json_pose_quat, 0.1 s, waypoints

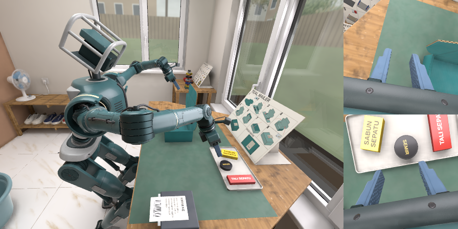R 583 -273 879, 44 -3 -90, -3 -100 2, 60. L 490 287 1005, 56 -1 -83, -2 -100 0, 32. Base. Camera 292 -807 1329, 13 89 -44, 99 -13 3
{"right": {"position": [0.583, -0.273, 0.879], "rotation": [0.012, 0.974, -0.012, 0.226], "gripper": 0.060}, "left": {"position": [0.490, 0.287, 1.005], "rotation": [0.002, 0.955, -0.008, 0.295], "gripper": 0.032}, "base": [0.000, 0.000, 0.000]}

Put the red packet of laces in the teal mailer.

{"right": {"position": [0.617, -0.328, 0.879], "rotation": [0.009, 0.980, -0.021, 0.199]}, "left": {"rotation": [0.004, 0.955, -0.009, 0.296], "gripper": 0.033}}
